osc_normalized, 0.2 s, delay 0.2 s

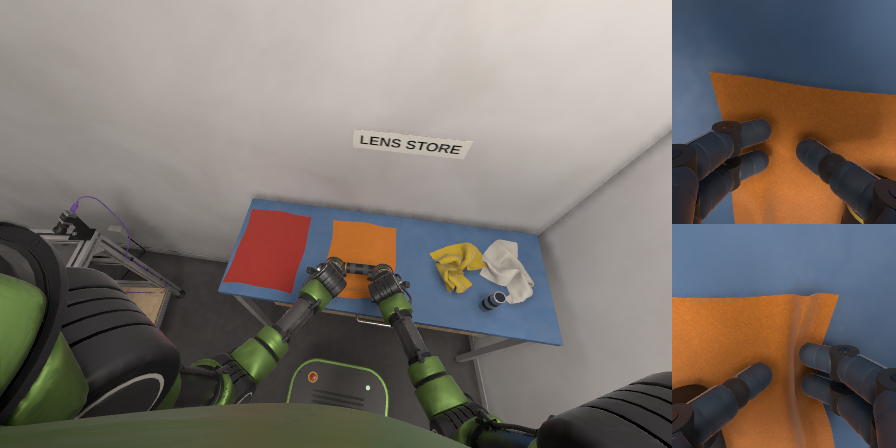R 426 -78 857, 0 1 -100, -100 -1 0, 18, tips 0 -16 144, 12 19 145, -12 19 145. L 424 76 857, 0 0 -100, 100 1 0, 17, tips 0 17 144, 12 -17 146, -12 -17 146. Base. Camera 98 11 1818, 51 9 -86, 17 -99 0

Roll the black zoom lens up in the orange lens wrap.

[0.009, 0.001, 0.002, 0.000, 0.000, 0.000, 0.82, 0.000, -0.058, 0.041, 0.000, 0.035, 0.027, 0.000, 0.035, 0.027, 0.012, -0.002, 0.000, 0.000, 0.000, 0.000, 1.00, 0.000, 0.035, 0.024, 0.000, -0.027, 0.017, 0.000, -0.027, 0.016, 0.000, 0.000, 0.000]
